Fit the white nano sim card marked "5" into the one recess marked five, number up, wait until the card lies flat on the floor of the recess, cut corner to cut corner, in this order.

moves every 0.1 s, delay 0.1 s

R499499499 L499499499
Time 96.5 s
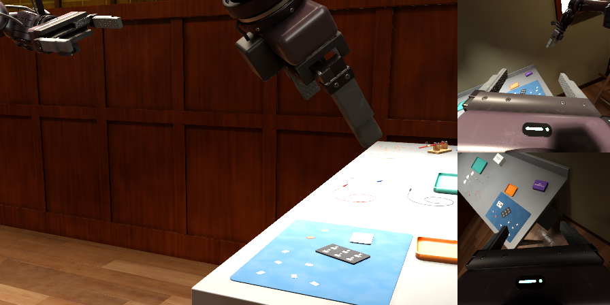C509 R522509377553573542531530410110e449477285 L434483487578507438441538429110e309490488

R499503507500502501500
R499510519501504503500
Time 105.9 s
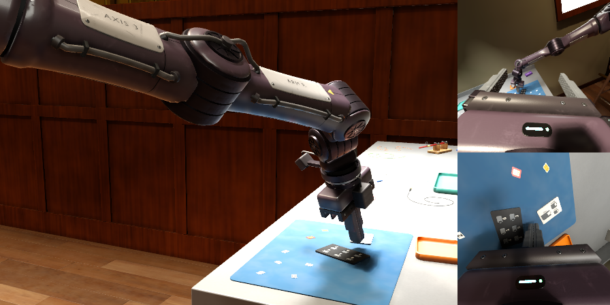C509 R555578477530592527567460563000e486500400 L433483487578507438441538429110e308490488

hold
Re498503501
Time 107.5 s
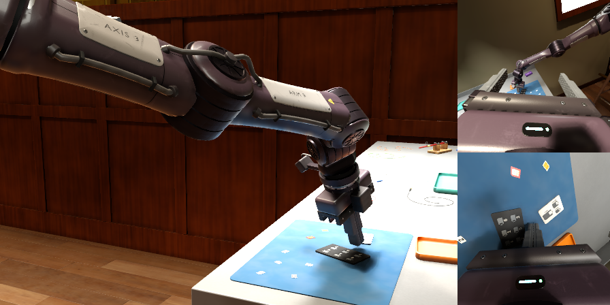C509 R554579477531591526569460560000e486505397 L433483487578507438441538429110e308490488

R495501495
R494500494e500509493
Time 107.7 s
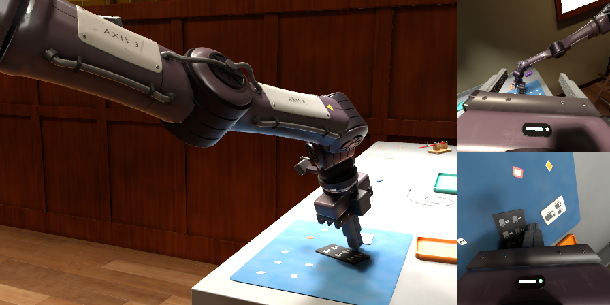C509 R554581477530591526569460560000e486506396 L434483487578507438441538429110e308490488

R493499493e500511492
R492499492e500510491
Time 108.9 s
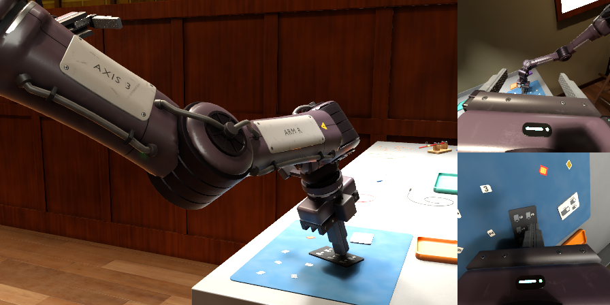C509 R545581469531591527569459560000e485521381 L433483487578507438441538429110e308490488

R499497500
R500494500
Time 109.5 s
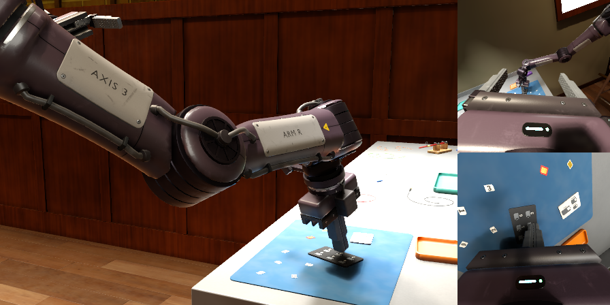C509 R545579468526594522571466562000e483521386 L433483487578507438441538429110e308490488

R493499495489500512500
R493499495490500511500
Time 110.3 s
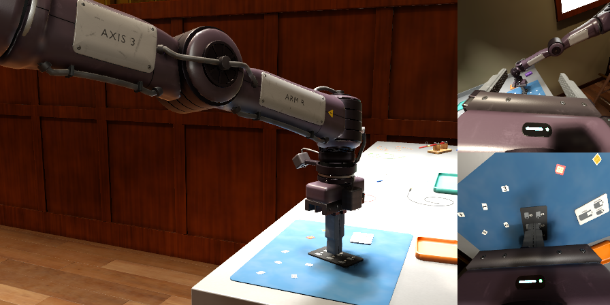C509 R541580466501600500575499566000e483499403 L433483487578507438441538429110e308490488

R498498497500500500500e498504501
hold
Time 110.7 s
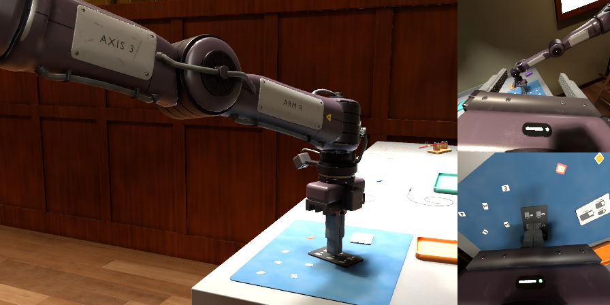C509 R541580466500600500575500566000e483501403 L433483487578507438441538429110e308490488

hold
L499501499
Re500503501 L499504499e503505501
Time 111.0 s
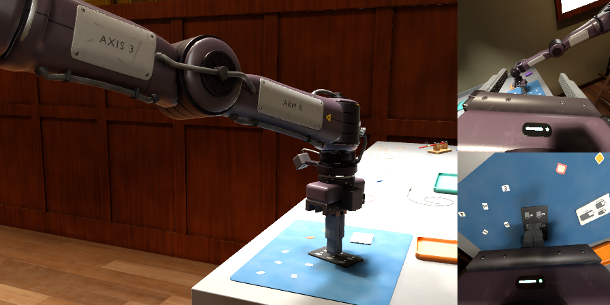C509 R541580466500600500575500566000e483501403 L433483487578507438441538429110e308490488

Re501506500 L499507499e503509501
Re501508500 L499509499e504511501
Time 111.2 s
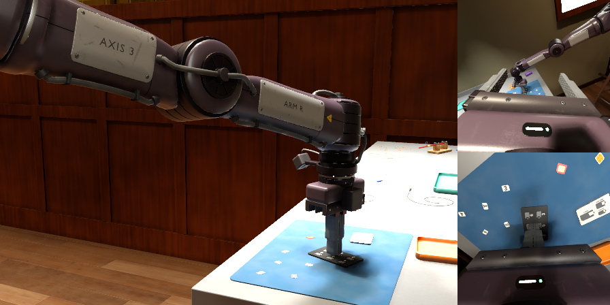C509 R541580466500600500575500566000e483501403 L433484487578507438441538429110e308491488

R497497498e501509500 L499511499e504513501
Re502511500 L499515498e503515501
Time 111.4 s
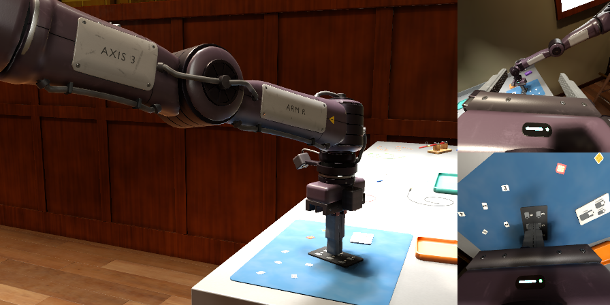C509 R541580466500600500575500566000e484503403 L433487487578507438441538429110e308493488

Re502512500 L499517498e503517501
Re502511501 L499518499e503518501
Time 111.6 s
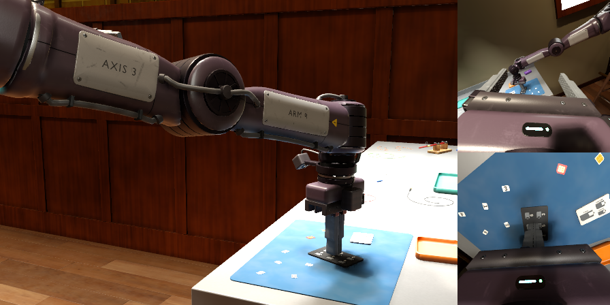C509 R541580466500600500575500566000e484506402 L433490487578507438441538429110e308497488

Re502511501 L499519499e504520501
Re502511501 L499519499e504520501
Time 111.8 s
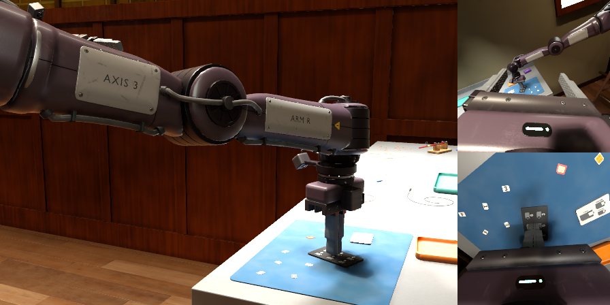C509 R541580466500600500575500566000e485509402 L433495487578507438441538429110e308501488

Re502510501 L500520499e503519501
Re502511502 L499519499e503520501
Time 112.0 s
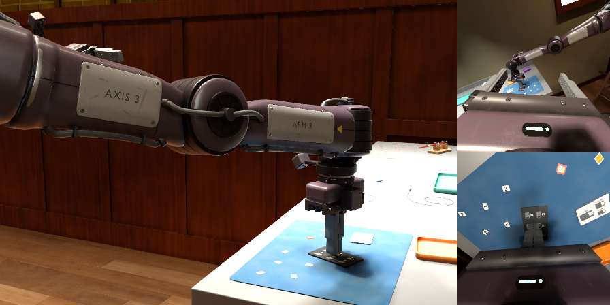C509 R541580466500600500575500566000e485512402 L433499487578507438441538429110e308505488

Re501512502 L499518499e503521501
Re501510502 L499517498e503520501
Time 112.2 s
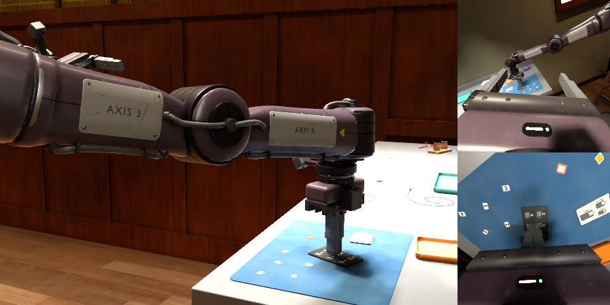C509 R541580466500600500575500566000e486514402 L433504487578507438441538429110e308510488

Re501508502 L499515498e503517501
Re500506502 L499513499e503514501
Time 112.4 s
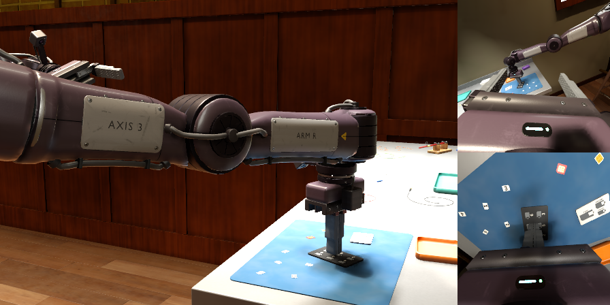C509 R541580466500600500575500566000e486517402 L433507487578507438441538429110e308514488

L499511499e503511500
R498500498 L499508499e503507501
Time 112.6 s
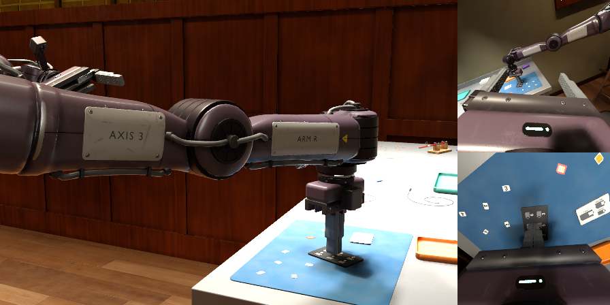C509 R541580466500600500575500566000e486519403 L433510487578507438441538429110e308517488

L499506499e504505502
hold
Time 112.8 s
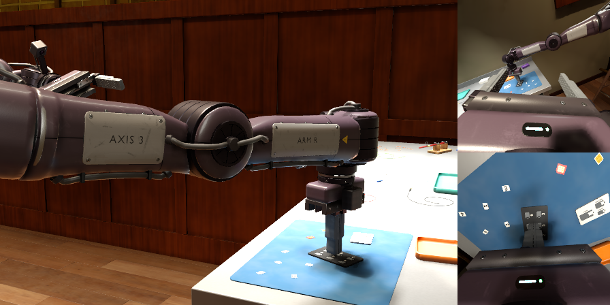C509 R541580466500600500575500566000e487519403 L433512487578507438441538429110e308519488

hold
hold
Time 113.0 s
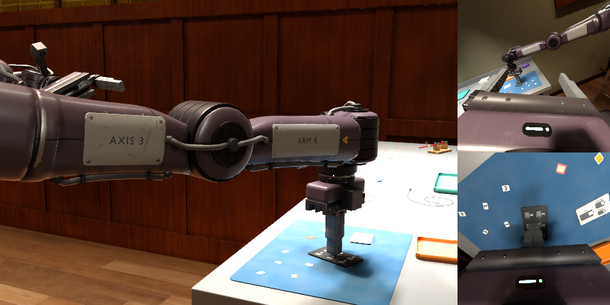C509 R541580466500600500575500566000e487519403 L433513487578507438441538429110e308520488

R499500500
R502500502500501500500e497503504
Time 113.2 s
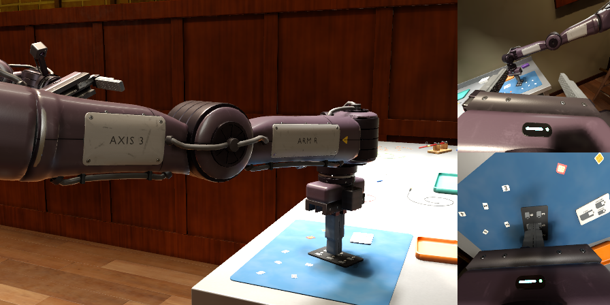C509 R541580466500600500575500566000e487519403 L433513487578507438441538429110e308520488

R504500504e497502503
R504500504e497500503
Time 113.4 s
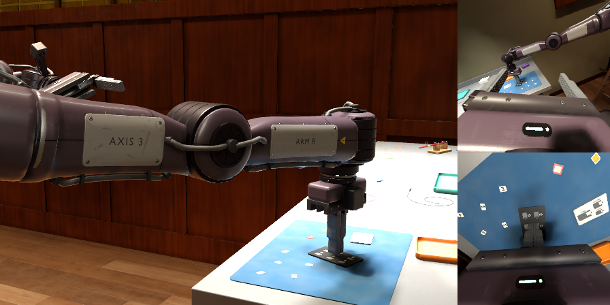C509 R542580467500600500576500565000e486520403 L433513487578507438441538429110e308520488

R503499503e497500503
R502500501e497501503
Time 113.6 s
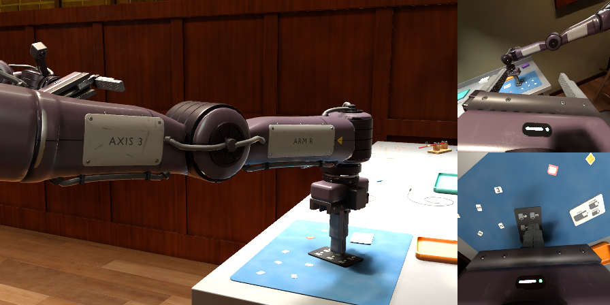C509 R544581468500600500576500565000e486520404 L433513487578507438441538429110e308520488

R500501500e497503503
R498502499e497506502
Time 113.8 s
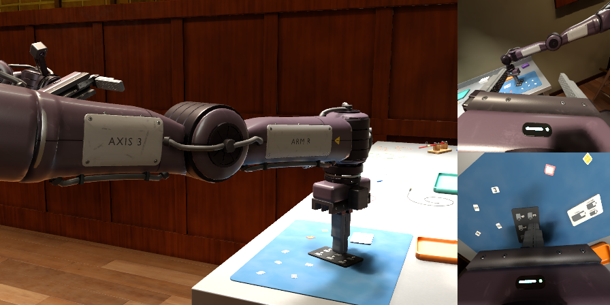C509 R545581469500600500576500565000e485520404 L433513487578507438441538429110e308520488

Re498506500
R498501498
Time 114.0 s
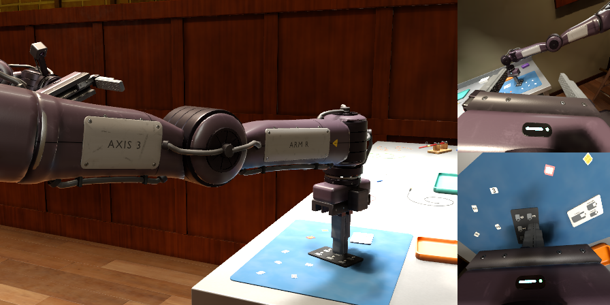C509 R545581469500600500576500565000e485521405 L433513487578507438441538429110e308520488

Re498505500
R498501497
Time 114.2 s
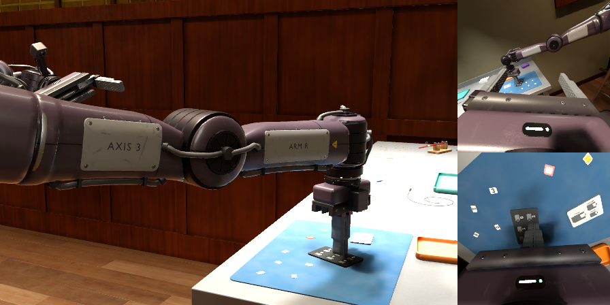C509 R545582469500600500576500565000e485522405 L433513487578507438441538429110e308520488

R497501497
hold
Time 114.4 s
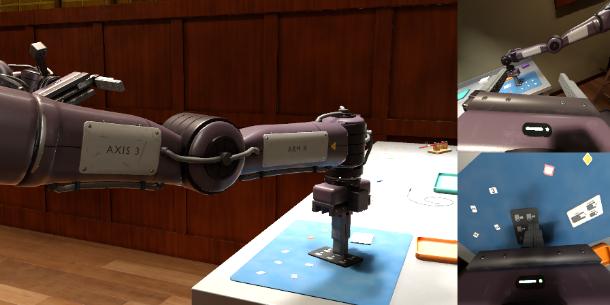C509 R545582469500600500576500565000e484523405 L433513487578507438441538429110e308520488

hold
R497500497
R497499497
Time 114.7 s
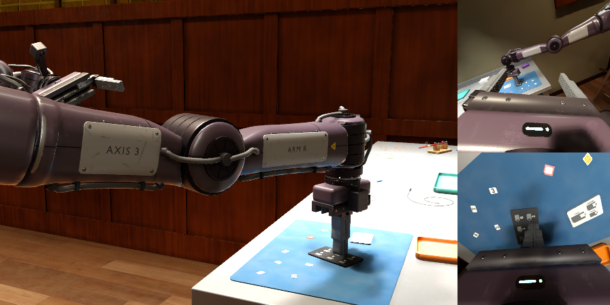C509 R545582469500600500576500565000e484524405 L433513487578507438441538429110e308520488

hold
hold
hold
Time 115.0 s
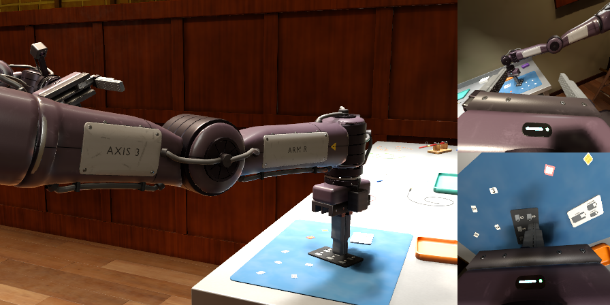C509 R545582469500600500576500565000e484524404 L433513487578507438441538429110e308520488

hold
R498500497
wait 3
R498499498
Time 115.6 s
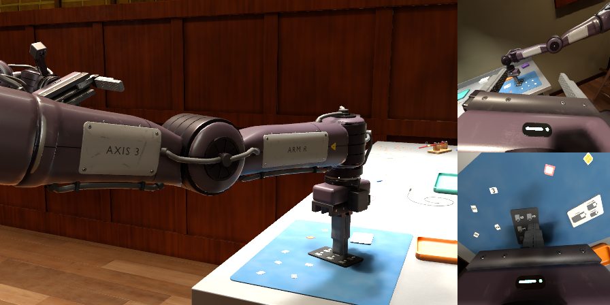C509 R545582469500600500576500565000e484524404 L433513487578507438441538429110e308520488

L500499498
hold
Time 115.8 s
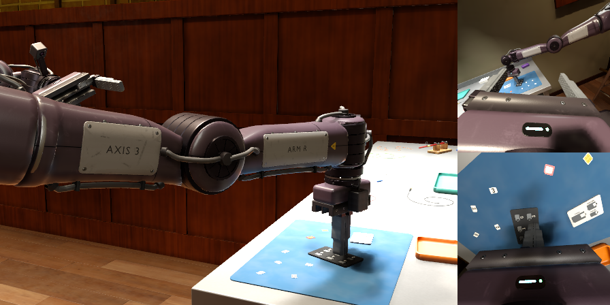C509 R545582469500600500576500565000e484523405 L433513487578507438441538429110e308520488

hold
R497499497
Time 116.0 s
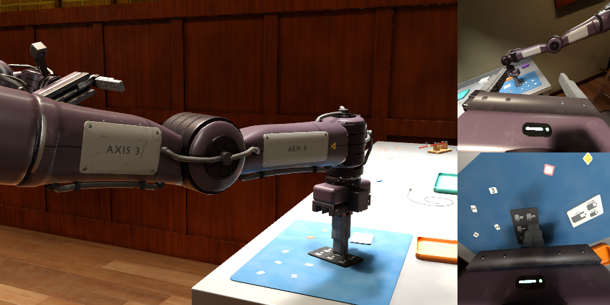C509 R545582469500600500576500565000e484523405 L433513487578507438441538429110e308520488

hold
hold
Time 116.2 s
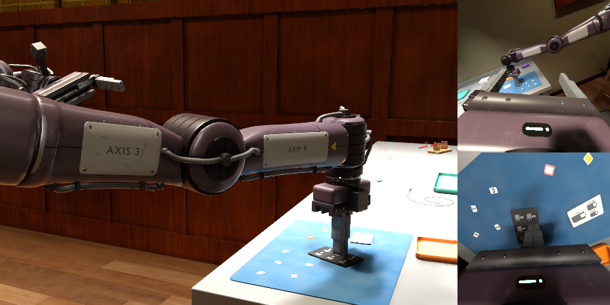C509 R545582469500600500576500565000e484524404 L433513487578507438441538429110e308520488

R498499498500500500510
R498499498500500500507
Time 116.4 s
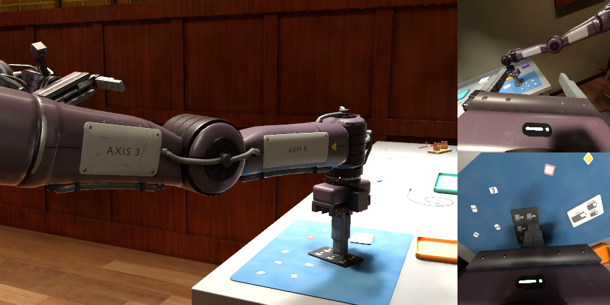C509 R545582469500600500576500565000e484524404 L433513487578507438441538429110e308520488

hold
R497499497
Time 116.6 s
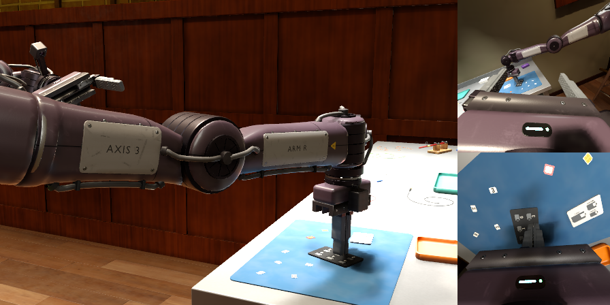C509 R545582469500600499576500565008e484523405 L433513487578507438441538429110e308520488

hold
hold
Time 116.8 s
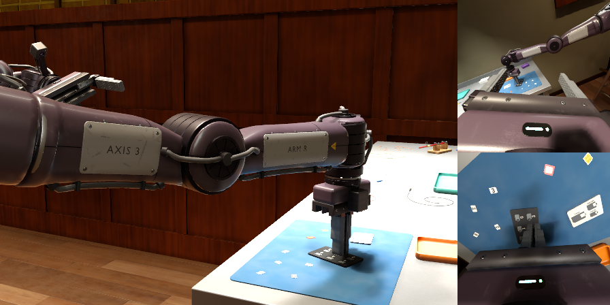C509 R545582469500600500576500565004e484523405 L433513487578507438441538429110e308520488

hold
R497498497
R497496497
hold
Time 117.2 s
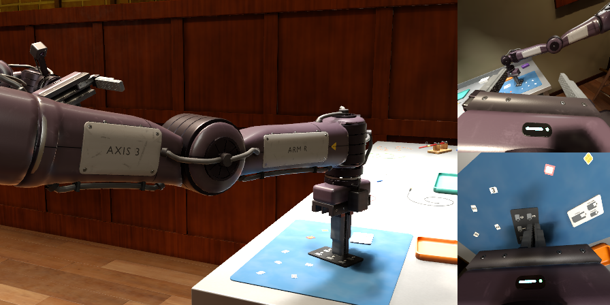C509 R545582469500600500576500565004e484524404 L433513487578507438441538429110e308520488

R496498496
R494499495
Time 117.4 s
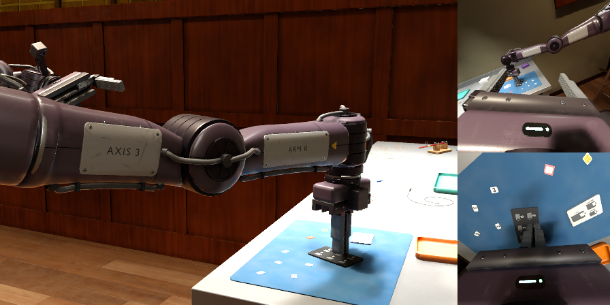C509 R545581469500600500576500565004e484524404 L433513487578507438441538429110e308520488

R495499495
R496499497
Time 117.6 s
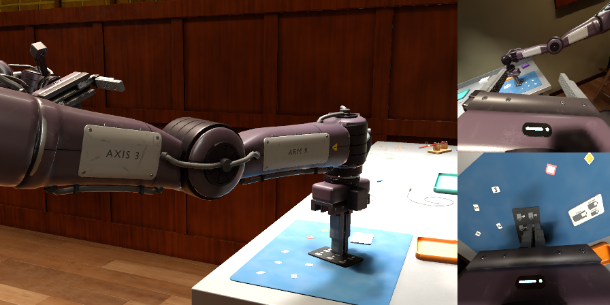C509 R544581468500600500576500565004e484526404 L433513487578507438441538429110e308520488

hold
hold
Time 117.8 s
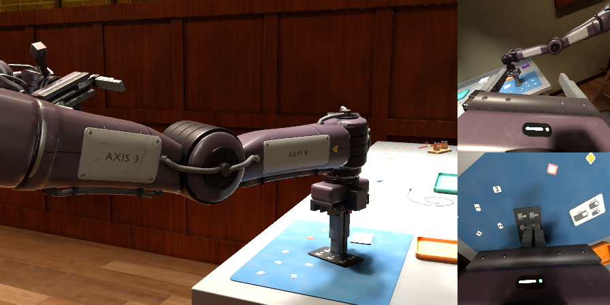C509 R544581468500600500576500565004e484526404 L433513487578507438441538429110e308520488

hold
R498499497500500500518
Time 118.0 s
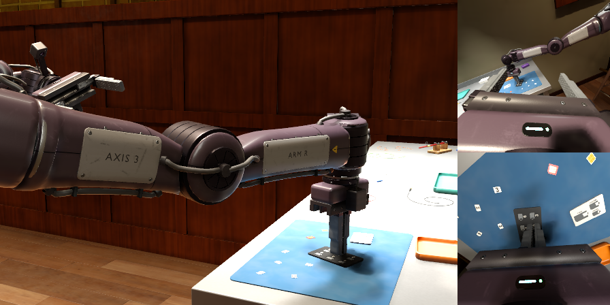C509 R544581468500600500576500565004e484526404 L433513487578507438441538429110e308520488

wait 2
R497498498
hold
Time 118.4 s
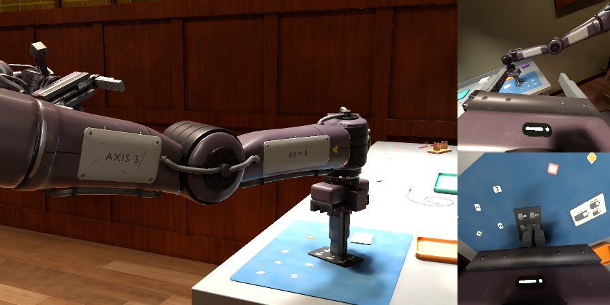C509 R544581468500600499576500565013e484526404 L433513487578507438441538429110e308520488

R497499498
hold
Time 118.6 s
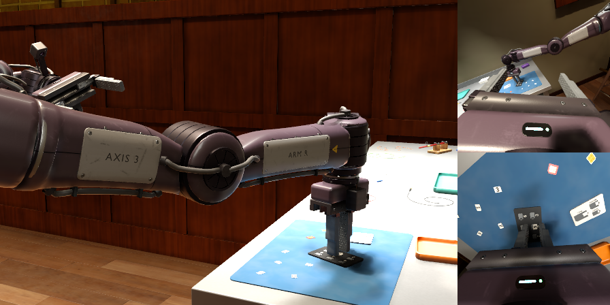C509 R544581468500600500576500565022e484526404 L433513487578507438441538429110e308520488

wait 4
R497500497
R497501496
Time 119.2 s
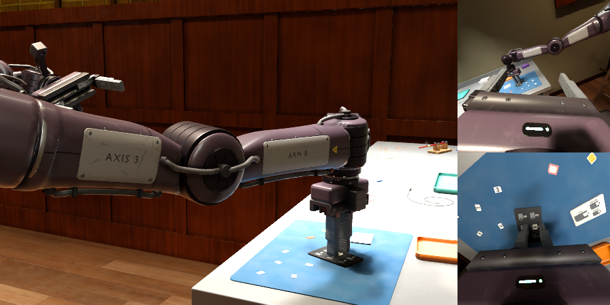C509 R544581468500600499576500565022e484526404 L433513487578507438441538429110e308520488

R497502496
R498500498501500500500
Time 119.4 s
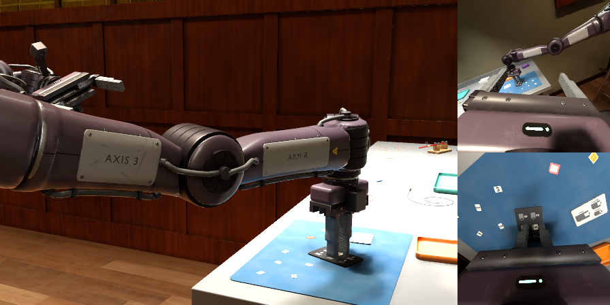C509 R543581468500600499576500565022e484527404 L433513487578507438441538429110e308520488

R498500498
hold
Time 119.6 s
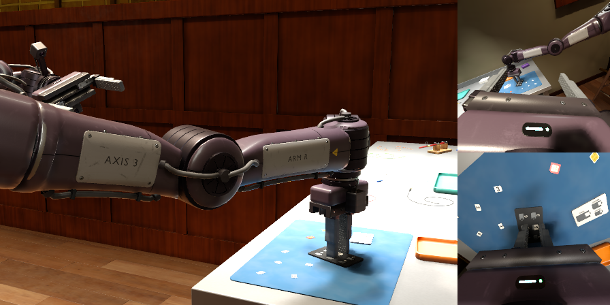C509 R543582467500600500576500565022e484528403 L433513487578507438441538429110e308520488

hold
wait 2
R497500497
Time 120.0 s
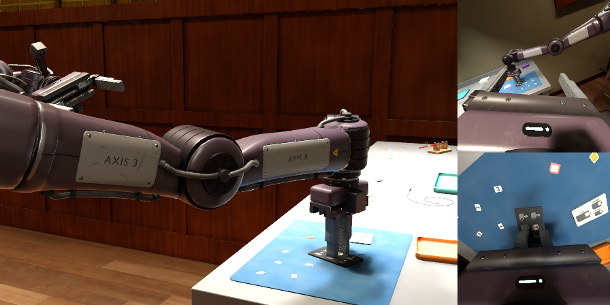C509 R543582467500600500576500565022e484528403 L433513487578507438441538429110e308520488

R496500496
R496500496
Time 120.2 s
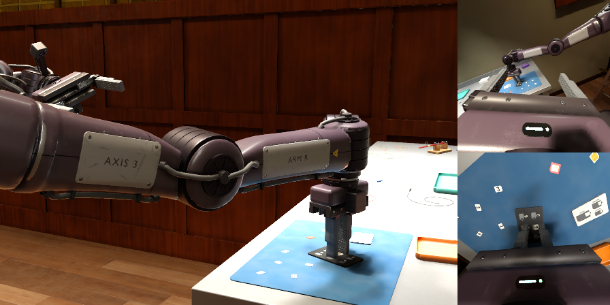C509 R543582467500600500576500565022e484528403 L433513487578507438441538429110e308520488

R496500496
R496500496
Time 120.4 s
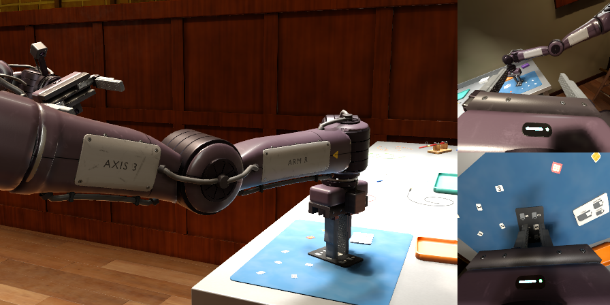C509 R543582467500600500576500565022e484529403 L433513487578507438441538429110e308520488

R496500497
R496500497
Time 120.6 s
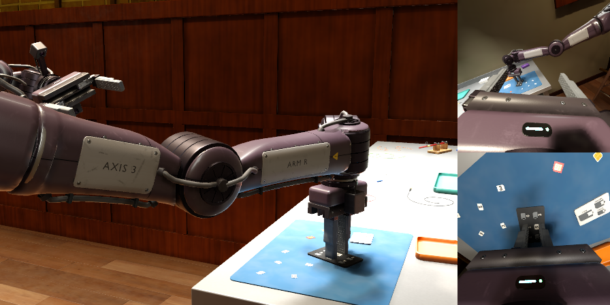C509 R542582466500600500576500565022e483530403 L433513487578507438441538429110e308520488

R495500497
R496500497
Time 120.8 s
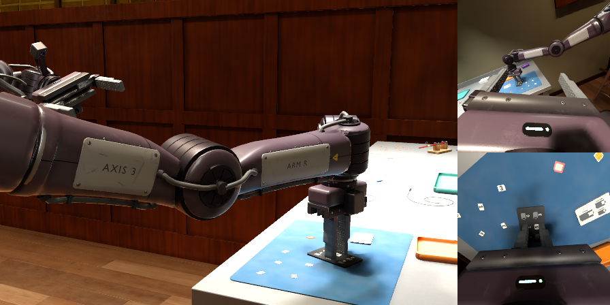C509 R542582466500600500576500565022e483531403 L433513487578507438441538429110e308520488

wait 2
R498499498
R497497498
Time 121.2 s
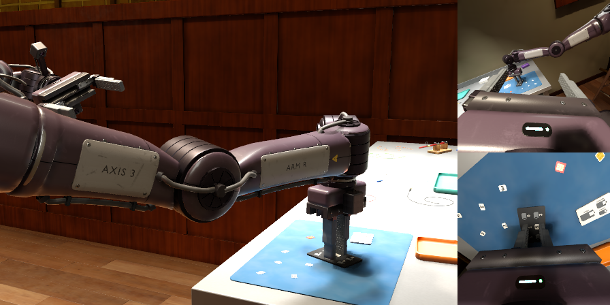C509 R542582466500600500576500565022e483531403 L433513487578507438441538429110e308520488

R495497497
R493497495
